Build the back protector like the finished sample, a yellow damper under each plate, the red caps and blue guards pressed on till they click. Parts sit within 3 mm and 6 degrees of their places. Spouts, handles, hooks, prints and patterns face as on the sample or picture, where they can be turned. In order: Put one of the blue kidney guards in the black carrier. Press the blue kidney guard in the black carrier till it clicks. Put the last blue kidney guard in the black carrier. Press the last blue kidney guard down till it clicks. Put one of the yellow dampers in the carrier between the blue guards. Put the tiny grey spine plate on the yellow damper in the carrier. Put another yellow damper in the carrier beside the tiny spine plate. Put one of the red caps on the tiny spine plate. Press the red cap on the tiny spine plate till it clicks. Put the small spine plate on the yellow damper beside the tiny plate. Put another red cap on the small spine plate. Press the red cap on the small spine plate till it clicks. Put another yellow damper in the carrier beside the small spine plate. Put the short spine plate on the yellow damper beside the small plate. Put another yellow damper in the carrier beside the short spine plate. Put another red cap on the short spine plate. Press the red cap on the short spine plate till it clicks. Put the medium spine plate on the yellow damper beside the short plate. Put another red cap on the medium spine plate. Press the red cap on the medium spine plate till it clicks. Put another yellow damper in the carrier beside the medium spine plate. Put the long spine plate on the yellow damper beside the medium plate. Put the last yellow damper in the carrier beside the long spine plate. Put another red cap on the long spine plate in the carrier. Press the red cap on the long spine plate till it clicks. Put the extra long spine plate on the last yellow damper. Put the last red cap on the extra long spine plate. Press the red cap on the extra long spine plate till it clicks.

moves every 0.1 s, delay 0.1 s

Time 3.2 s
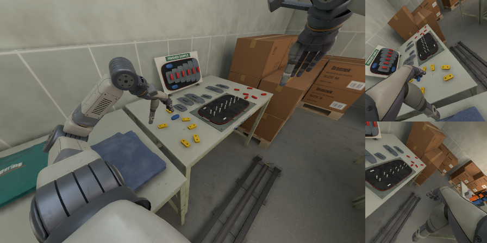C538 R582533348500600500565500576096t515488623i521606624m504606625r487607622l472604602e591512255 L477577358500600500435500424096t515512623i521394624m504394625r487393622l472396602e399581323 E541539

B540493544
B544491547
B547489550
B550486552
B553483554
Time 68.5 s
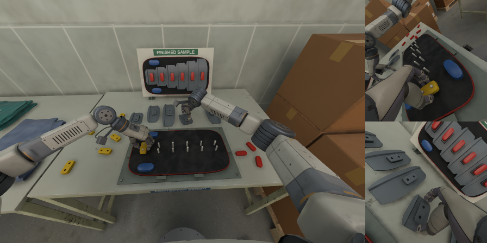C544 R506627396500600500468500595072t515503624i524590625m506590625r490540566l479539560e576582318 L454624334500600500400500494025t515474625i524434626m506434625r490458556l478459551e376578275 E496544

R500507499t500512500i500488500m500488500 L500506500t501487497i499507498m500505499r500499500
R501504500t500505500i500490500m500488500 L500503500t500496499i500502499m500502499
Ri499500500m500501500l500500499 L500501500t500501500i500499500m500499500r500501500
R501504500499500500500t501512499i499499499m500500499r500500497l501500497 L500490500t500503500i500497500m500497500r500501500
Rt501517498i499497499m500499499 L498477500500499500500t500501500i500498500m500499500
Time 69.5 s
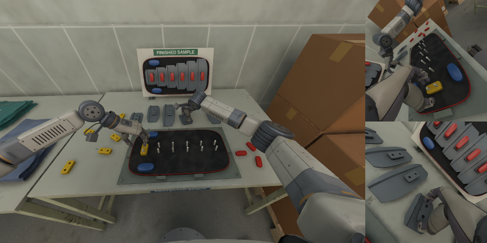C544 R506630396500600500468500595055t515512624i524582625m506582625r490540561l479539555e576583318 L447614333500600500403500476051t514486625i524420626m506420626r490459559l478460553e370573269 E496544

R498468498500502500500r500501497l500501498 L461499490500481499500r500500502l500500503
R491461489500503500500 L461499489500480500500r500500502l501500502
R481461478500504500500 L461500490500480500500r500500502
R473471469500504500500r500501499l500501498e493489505 L461500490500481500500r500500502l501500502
R467481463500504500500e490493504 L460501490500481500500r500500502
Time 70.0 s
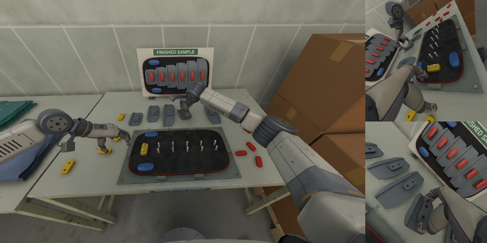C544 R502615391500600500472500596055t515511624i524581625m506581625r490541558l478540553e576578319 L426613327500600500418500443072t514497625i524410625m506410626r490459564l479461558e361564247 E496544

R465491459499505500500 L461500490500480500500l500500501
R463496458499505500500t501516498r499501499 L461500490500480500500
R464499458499505499500 L461500490500481500500
R464500458500504499500 L461501491499481500500
R464501458500504500500 L461500491500481500500
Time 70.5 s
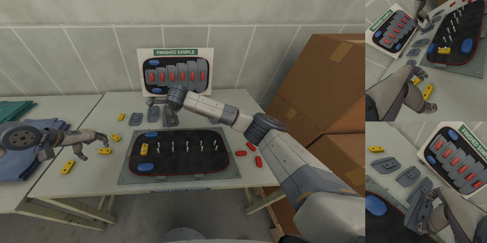C544 R483610370500600500481500598055t515511624i524581625m506581625r490542556l478541551e567578321 L405613322500600500444501417072t514497625i524410625m506410626r490459566l479461560e359554228 E496544

R463501458500505500500e467503501 L460500490500480501500
R464500459499505500500e464501500 L461501490500480501500
R464499459499504500500e462501498 L461503490500481500500
R465502459500504500500e461501496 L462506490500481500500
R466505461500504500500e463492497 L463509491500481500500
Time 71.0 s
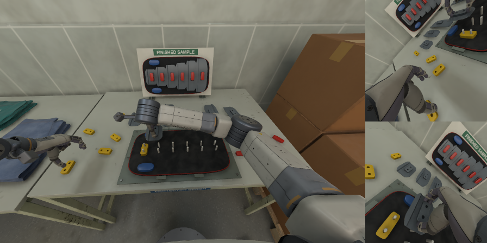C544 R464610347500600500489500599055t515511624i524581625m506581625r490542556l478541551e549580321 L384613316500600500477500403072t514497625i524410625m506410626r490459566l479461560e361545215 E496544

R475511472500503500500e474488499 L471515493500483500500
R487515485500503500500e486490500 L480518495500486500500
R495512494e494495500 L490513498500491501500
R499504499499500500500
hold
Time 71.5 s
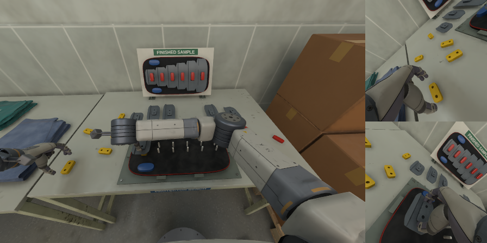C544 R454615334500600500495499600055t515511624i524581625m506581625r490542556l478541551e538576320 L371620313500600500505500400072t514497625i524410625m506410626r490459566l479461560e362542212 E496544

hold
R499503500
R499506500500499500500e499496501
R499506500e500493502
R500505501e501493502
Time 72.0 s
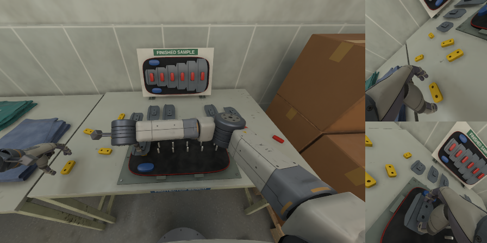C544 R453617334500600500494500600055t515511624i524581625m506581625r490542556l478541551e537575320 L371620313500600500505500400072t514497625i524410625m506410626r490459566l479461560e362543212 E496544

R500505500e501496501
R500505500
hold
hold
hold
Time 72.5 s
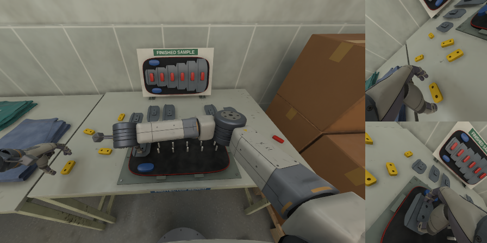C544 R453619334500600500493500600055t515511624i524581625m506581625r490542556l478541551e538574320 L371621313500600500505500400072t514497625i524410625m506410626r490459566l479461560e362543212 E496544

R500505500 L500513500
R500510500 L500525500
R500510500 L500526500
R500506500t501512499i500494500m500495499r500501500 L500521500t501496500i500506500m500506500
R500503500t500504500i500498500m500498500 L500513500t501490500i500512500m500512500
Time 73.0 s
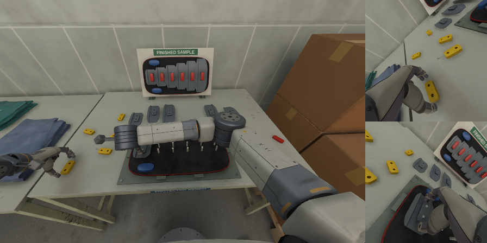C544 R453622334500600500493500600055t515511624i524581625m506581625r490542556l478541551e538576320 L371628313500600500505500400072t514497625i524410625m506410626r490459566l479461560e361544215 E496544

R500500500t500499500i500501500m500501500r500499500 L500507500t500490500i500512500m500512500
R501490500500498500500t500497500i500503500m500503500r500499500 Lt500490500i500511500m500511500
R501480500500495500500t500503500i500499500m500499500r500498510l501498509 Lt500501500i499500500m500501500
R507477500500489500500t500510500i500495500m500495500r500499508l501498507 Lt501495500i499501500m500502499r500500499l500500499
R514482500500483500500t501515499i499492500m500493499r500500503l501499503 Lt501488499i499504499m500503498r500500497l500500497
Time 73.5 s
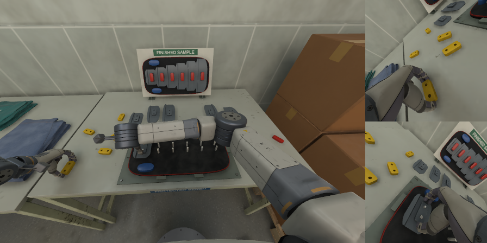C544 R453619334500600500490500600059t515510624i524583625m506583625r490541559l478540553e538574321 L371631313499600501505501400056t515492625i524421626m506421626r490459566l479461560e361546216 E496544

R521488500500481500500t500503500i500496500m500496500r500500502l500500502e537490507 L500500499t501485499i499507499m500506499l501500497
R525495500500480500500t500503500i500495500m500496500e541491505 L500495500r500500497
R526499500500480500500i500496500m500496501e543496502 L500483500t501484499i499509499m500508499r500500497l501499497
R527500499499480500500m500496500r500500501 L503470500
R527499499500481500500t500504500i500498500m500498500 L515463503r499500497l500500498
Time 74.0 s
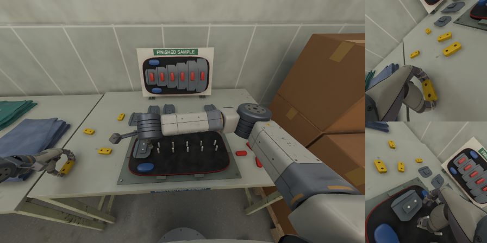C544 R464613334500600500457500590039t515520624i524574625m506575625r490540565l479539559e558569323 L371628313500600500505500400055t515490625i524420625m506420625r491459562l479461556e362544215 E496544

R527500499500481500500t500499500i500501500 L529464506i500508499r499500497l500500498e500504496
R527501500500480500500t500505500i500497500m500497500r500500499 L541474509e498510507
R526501500499480500500t500499500i500499500m500499500r500500501 L548485511
R526500500499481500500 L551495511r500499498l500499498
R526499500500481500500i500501500 L551498512
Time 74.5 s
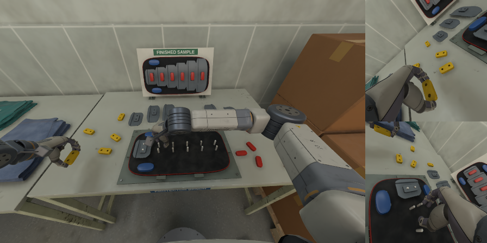C544 R478613334500600500428500569032t515524624i523571625m506571625r490540566l479539559e580568321 L387613317499600500505500400055t515491625i524421625m506421625r490460558l479460553e361546216 E496544

R527500500500480500500 L552500511
R527500500500480500500r500500499 L552500511r500498499l500499499
R526500500500481500500e527492487 L552500511
R526500500500481500500 L553500511
R527500500500480500500 L553500512e512527557
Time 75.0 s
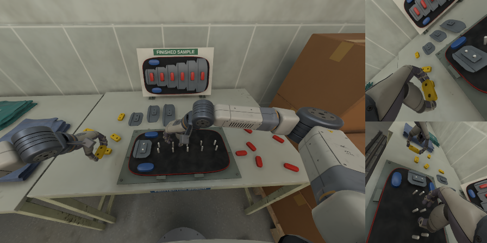C544 R492613333500600500408500539035t515521624i523572625m506572625r490540566l479539559e597566314 L415613323500600500505500400055t515491625i524421625m506421625r490457556l478458551e359559236 E496544

R527501500499480500500 L552500512e516525557
R527500500500480500500 L552500511
R527500499500480500500 L553500511
R526500499500480500500 L553500511
R527501500500480500500 L552500511
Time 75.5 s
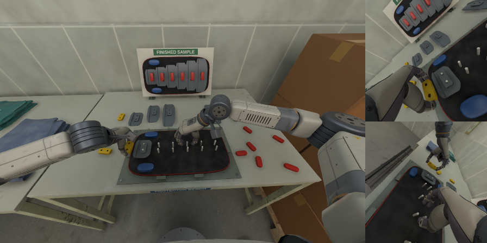C544 R507613333499600500400499504035t515521624i523572625m506572625r490540566l479539559e608565307 L443613329500600500505500400055t515491625i524421625m506421625r490457556l478458551e370573267 E496544

R527501500500480499500 L551501511500499500500
R527500499500480499500 L548502510e541511542
R526500499500480500500 L536507508
R526500499500480500500 L523511505
R525500500500481500500 L510509502
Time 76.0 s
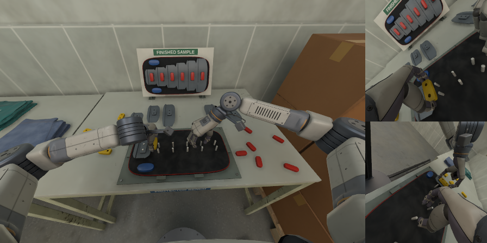C544 R521613333500600500405500468036t515521624i523572625m506572625r490540566l479539559e613567302 L468614335499600500506500400055t515491625i524421625m506421625r490457556l478458551e389581290 E496544

R526500500500481499500
R527500499500480499500
R526500499500480500500e502496499
R526501500500480500500
R526500500500481499500
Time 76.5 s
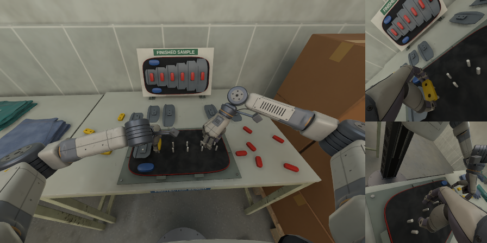C544 R535613333499600500423500436036t515521624i523572625m506572625r490540566l479539559e615567301 L471616335500600500506500400055t515491625i524421625m506421625r490457556l478458551e392583292 E496544

R526500500500481499500
R527500500500480500500
R527500499500480500500
R526501499500481499500
R526501500500481499500
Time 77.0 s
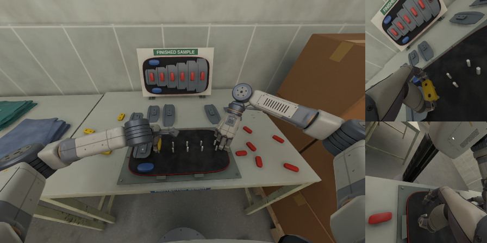C544 R550613333499600500451500413036t515521624i523572625m506572625r490540566l479539559e616566300 L471616335500600500506500400055t515491625i524421625m506421625r490457556l478458551e392583292 E496544

R526501500500480499500e502494499
R526502500500480499500e503493498
R526504499500481499500e503487499
R525507499500481500500e504484498
R524509499500481500500e502484500
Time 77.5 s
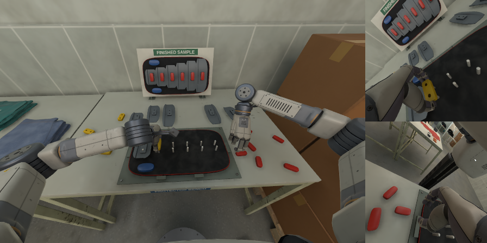C544 R564614333500600500485500401036t515521624i523572625m506572625r490540566l479539559e617563299 L471616335500600500506500400055t515491625i524421625m506421625r490457556l478458551e392583292 E496544

R520514500500481500500e501489500
R514516500500482500500e498492503
R507511500500489499500
hold
hold
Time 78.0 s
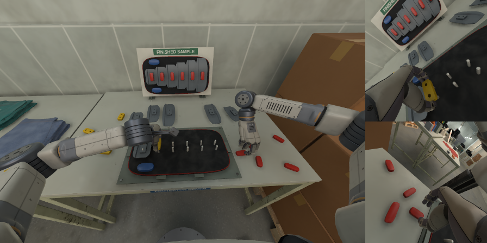C544 R573620332500600500516500401036t515521624i523572625m506572625r490540566l479539559e618556299 L471616335500600500506500400055t515491625i524421625m506421625r490457556l478458551e392583292 E496544

hold
L500501501
L500502502499499500500
L499503502
L500504501
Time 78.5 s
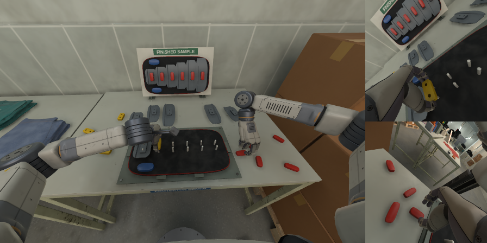C544 R573620332500600500516500401036t515521624i523572625m506572625r490540566l479539559e618556299 L471616336500600500507500400055t515491625i524421625m506421625r490457556l478458551e392583292 E496544

L500505500
L500505499
L500505500
L500505500
hold
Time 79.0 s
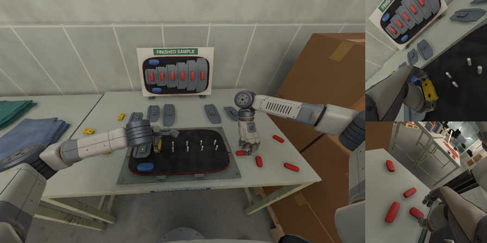C544 R573620332500600500516500401036t515521624i523572625m506572625r490540566l479539559e618556299 L471619336500600500507500400055t515491625i524421625m506421625r490457556l478458551e392584291 E496544

hold
hold
R500513500500503500500 L500507500
R500525500500505500500 L500513500
R500526500500504500500 L500515500
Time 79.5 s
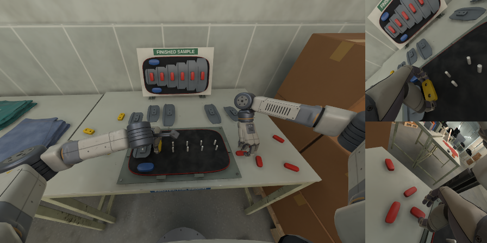C544 R573623333500600500513500401036t515521624i523572625m506572625r490540566l479539559e618557299 L471621336500600500507500400055t515490625i524421625m506421625r490457556l478458551e392585291 E496544

R500520500t500505500i500495500m500496500 L500513500e499501497
R500513500 L500509500e499501497
R500507500t500505500i500495500m500496500 L500506500t502488499i499506499m500505499e499502498
R500503500t500504500i500495500m500496500 L500504500t501496500i500502500m500502500
Ri500495500m500496500 L500500500t500501500i500499500m500499500
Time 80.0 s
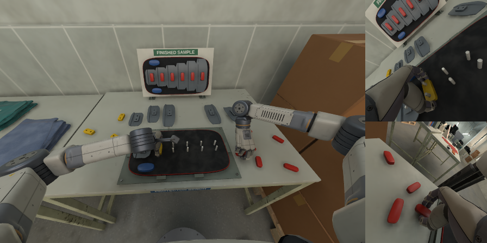C544 R573631333500600501510500401027t515525624i524567625m506568625r490540566l479539559e617561300 L471627336500600500507500400055t516491625i524421625m506421625r490457556l478458551e392588290 E496544

Rt500505500i500495500m500496500 L500491500t499503500i500497500m500496500
R500503500t500505500i500494500m500496500 L500479502t499501500i500499500m500499500
R500501500t500501500i500494500m500495500 L495469508t500502500i500498500m500498500
R500496500t500504499i500498499m500499500 L489467516t500505500i500491500m500492500r500501504l500501503
R500484500500502501500t500511497i499497498m500498498r500500498l500500499 L480478529t500504500
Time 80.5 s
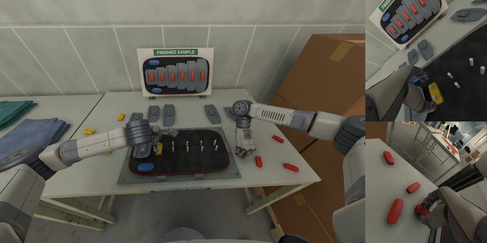C544 R573631333500600500510500401021t515526625i524562626m506562626r490540566l479539559e617561300 L469617338500600500507500400061t515494625i524417625m506417625r490457556l478458551e392584291 E496544

R497470500500506501500t501517495i499495497m500496497r500500497l501500497 L473490538r500502507l501502506e487486494
R486464500500511500500i499493498m500494497r500500497 L469498541l500500503e486489492
R472465501500516500500i499492498r500500497l501501497 L468499541r500499503l500500503e490492494
R460475501499518500500m500493497r500500497 L469501542r500500502e493495496
R453484502499518500500r500500497l500500498 L469500543r500500502l500500502e497495499
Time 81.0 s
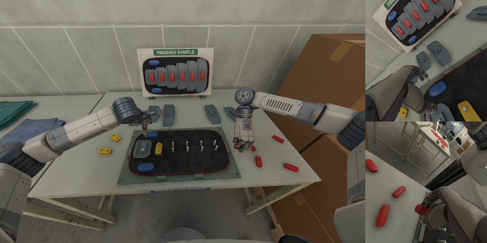C544 R565615333500600501492501400019t515529624i524563625m506564625r490540562l479540556e617557300 L454613358500600499507499400072t515497625i524410625m506410625r490459563l478460557e386578289 E496544

R451493501500518500500r500500497l500500498 L469500542r500501502l501500501e499495501
R450497501500519500500 L469500541l501500501
R450500501500519501500t502514496m499493498r500501498l500501498e482500515 L470501541501500500500
R449501501500518501500 L470501542l500501501
R449501501500518501500 L470505541
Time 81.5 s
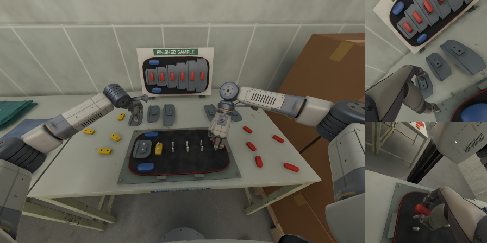C544 R538612333500600500459500409019t515529624i524563625m506563625r490541558l479541553e608556307 L437613380500600499507499400072t515497625i524410625m506410625r490460566l479460559e387575291 E496544

R449500501500519501500r500501498l500501499 L472508538
R449500501500519500500e479501513 L480514528
R450501501500518500500e478497513 L488517517
R449501501501519501500r499502499l500500499 L495513507
R449501501501519501500
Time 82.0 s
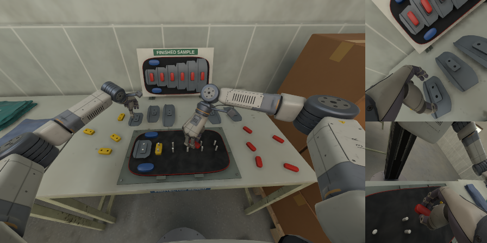C544 R511612333501600499431500428019t515529624i524563625m506563625r490542556l478542551e597556315 L426619395500600499507499400072t515497625i524409625m506410625r490460566l478461559e393575295 E496544

R449499501501518501500
R450500501501518500500e473494511
R449500502500519500500e470490511
R449501502500519501500
R449501502501519501500
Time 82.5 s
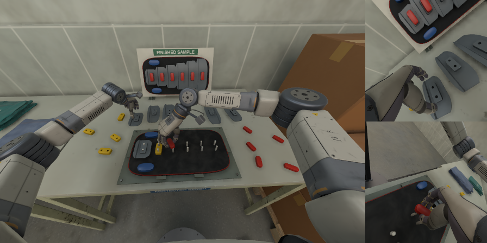C544 R484612333500600499410500455019t515529624i524563625m506563625r490543556l478542551e582555321 L426620395500600500507500400072t515497625i524409625m506410625r490460566l478461559e393576295 E496544

R450501501501518500500
R450501501501518500500e460485506
R452502502501518500500e459485504
R464507502501515500500e470489501
R478511501501510501500e480495500 Le499498500
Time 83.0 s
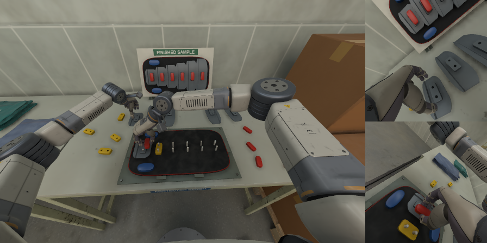C544 R458613334500600499401500487019t515529624i524563625m506563625r490543556l478542551e561549325 L426620395500600500507500400072t515497625i524409625m506410625r490460566l478461559e393576295 E496544

R490509502501506501500
hold
hold
hold
R500502500
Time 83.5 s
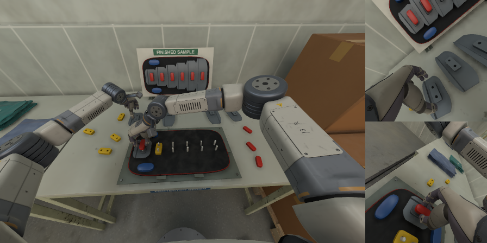C544 R453616334499600500400499494019t515529624i524563625m506563625r490543556l478542551e556548325 L426619395500600500507500400072t515497625i524409625m506410625r490460566l478461559e393575295 E496544

R500505500
R500506500
R500506501
R500506500
R500505500
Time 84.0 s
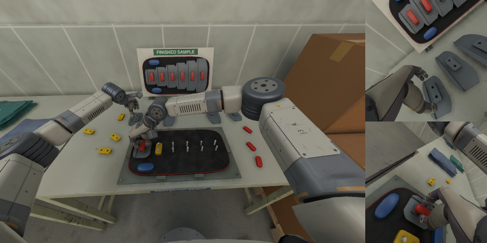C544 R453618334500600500400500494019t515529624i524563625m506563625r490543556l478542551e556549325 L426619395500600500507500400072t515497625i524409625m506410625r490460566l478461559e393575295 E496544

R500503500
hold
hold
R500500500t501511497i499494498m500495498
R500499500t500504499i500498499m500498499
R500496500t500499500i500501500m500501500
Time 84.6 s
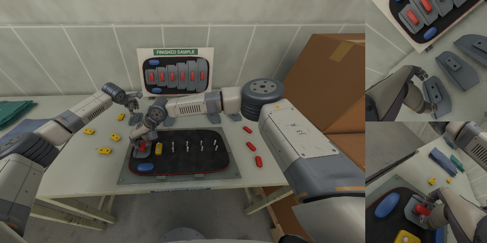C544 R453619334499600500400499494019t515529624i524563625m506563625r490543556l478542551e555550325 L426619395500600500507500400072t515497625i524409625m506410625r490460566l478461559e393575295 E496544

R500493500t500497500i500503500m500503500
R501490500t500495500i500505500m500505500
R503489500t500495500i500506500m500506500r500498504l501499504
R507491500t500498500m500504500r500499504l500499503
R511494501r500498507l501498506
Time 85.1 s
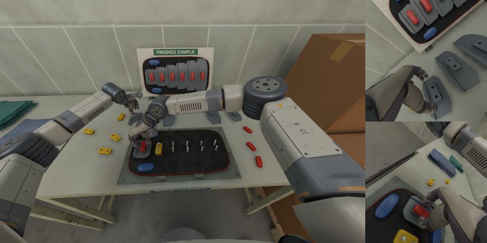C544 R454616334499600500400499494030t515523624i524568625m506569625r490542557l478541552e557548325 L426619395500600500507500400072t515497625i524409625m506410625r490460566l478461559e393575295 E496544

R512499501r500499504l500500503
R511504500r500501503l500500503
R506509500r500500502l500500502
R502511500500499499500r500499503e500502500
R500512500
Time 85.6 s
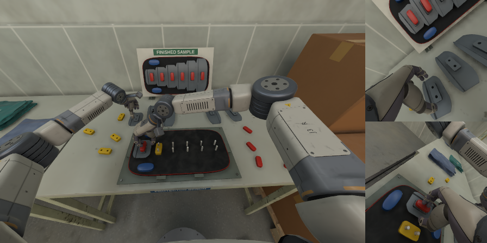C544 R459616334499600500400499494032t515523624i524571625m506570625r490541563l478540558e561548325 L426619395500600500507500400072t515497625i524409625m506410625r490460566l478461559e393575295 E496544

R501516500500500499500i499500500l501500501
R501521501
R502524501i500502501m501502502
R503524502i500504502m501504502l500499501
R504524502i500505503m501506503
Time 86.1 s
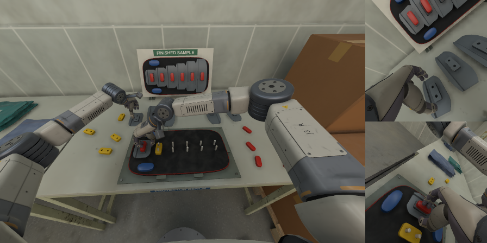C543 R457618335496600500400496494028t515523624i524567623m506566623r490540566l479540559e561550326 L426619396500600500507500400072t515497625i524409625m506410625r490460566l478461559e392576296 E496544

Ri500506503m501507504
Ri500507503m501508504
Ri499508503m501509504
R504527502i499509504m501510504
R504529502i499510504
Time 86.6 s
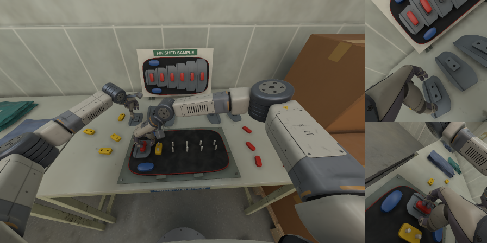C543 R457617335495600500400495494028t515523624i524567624m506567623r490540566l478539560e561551326 L426619396500600500507500400072t515497625i524409625m506410625r490460566l478461559e392576297 E496544

R504530502m501511505
Ri500512503m501511504
Ri500513503m501512504
Ri500514503
R504528502m501513504 L498506504
R504518502i501515503 L498516504
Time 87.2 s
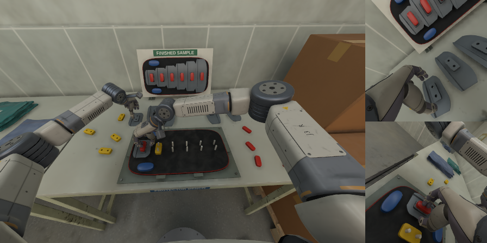C543 R457617335494600500400494494029t515523624i523567625m506568624r490540566l478539560e561551326 L426619396500600500507500400072t515497625i524409625m506410625r490460566l478461559e392576297 E496544

R505506502t500498500i501517502m501515504 L498527504
R513495501500501495500i501516501e508482498 L498529503
R525488498500502496500 L499521502t500495500i499507500m500506500
R541488495500503498500i500494499m500504501 L500512499t500489500i499513500m500512500
R553493493500504499500i500489499m499492498 L501505499t500489500i500513500m500512500
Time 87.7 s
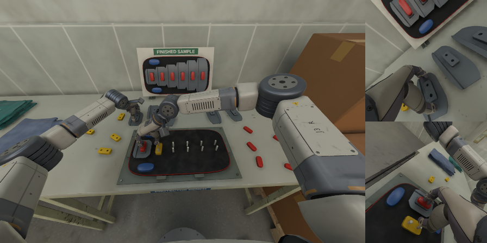C544 R465614334499600500400499495047t515522624i524584627m507583628r490540566l478539560e568545323 L426629395500600499507499400070t515496625i524411625m506411625r490460566l478461559e394579294 E496544

R558499494500504499500i500490499m499490497e551492485 L501504500t500490500i500510500m500511500
R556501495500504499500m499492497e551493481 Lt500498500i500501500m500499500
R555501495500504500500m500496499e551497477 Lt501491499i499502499m500500499r500500498l501500498
R555500495500504500500e551501473 Lt501484498i499504499m500502499r500500497
R556501495499503499500e548503470 Lt501485499m500504499r500500497l501499497
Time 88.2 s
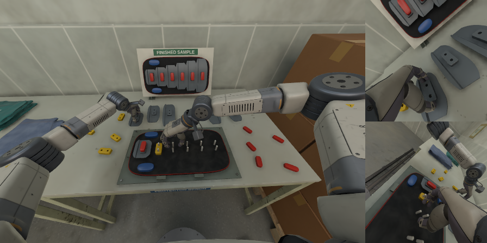C544 R494613331499600500400499503037t515521624i524573626m506573625r490540566l478539560e595542315 L426630395500600500507500400057t515491625i524420625m506419625r490460565l479461559e394580295 E496544

R557502495499503499500e548504465 L499503500t501484499i500509500m500508499r500500497
R555501495500504500500 L499500500t501485499r500500497l500500498
R555500494500504499500 L499496500r500500497l500500498
R556500494499504499500 L500484499
R556500494499504500500 L502471498i499509499r500499497l500499498
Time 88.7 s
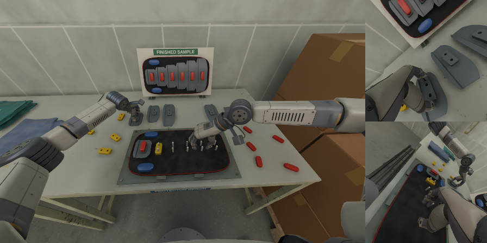C544 R524613328500600501400500510036t515521624i524573626m506572626r490540566l478539560e621545295 L426630395500600500507500400055t515490624i524420626m507420625r490460561l479460555e394580295 E496544

R556501494500503500500e530507451 L508463490
R556501494500503499500 L515462480r500499498l500499498e488485495
R556500494500504499500 L521469470
R556500494500504499500 L526481463r499499498l500499498
R556501494499504500500 L530491459
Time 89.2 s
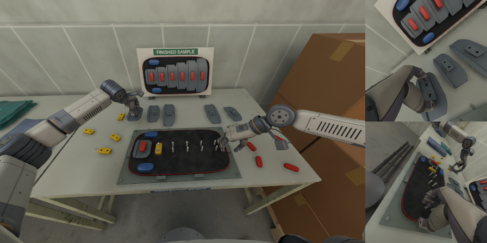C544 R554613325500600501401500517036t515521624i524573626m506572626r490540566l478539560e637550268 L432612387500600500507500400055t515490624i524420626m507420625r490459557l478459552e389574293 E496544

R557502495499504500500 L531496458
R555506495500503499500 L531499458
R551510495500503499500 L531500458e497502496
R539516496500503499500 L531501458e499502498
R524519497 L531501458e502504501
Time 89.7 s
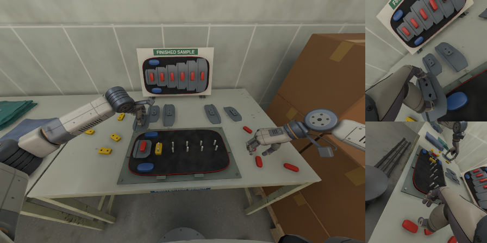C544 R583615322500600500403499523036t515521624i524573626m506572626r490540566l478539560e641556247 L448610365500600501507501400055t515490624i524420626m507420625r490458556l478458551e385575289 E496544

R511514499499501499500 L532501458499501500500e506506504
L531501459e508506506
L530503459e511507508
L528506462e512510508
L520511473e510510505
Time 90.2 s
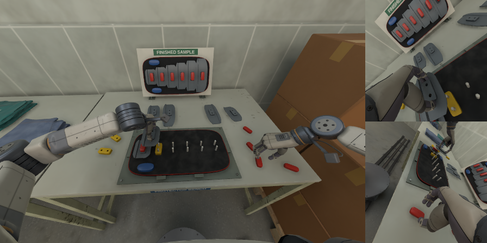C544 R590620321500600500403500525036t515521624i524573626m506572626r490540566l478539560e642557244 L465610343500600501506501400055t515490624i524420626m507420625r490458556l478458551e389578291 E496544

L512515485
L505512494
hold
L500501500
hold
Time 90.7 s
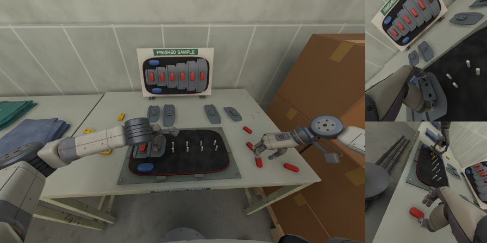C544 R590620321500600500403500525036t515521624i524573626m506572626r490540566l478539560e642557244 L471615335500600500506500400055t515490624i524420626m507420625r490458556l478458551e392582292 E496544

L500500500
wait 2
L499501501
L499502502
L499504501
L500504500
L500505500
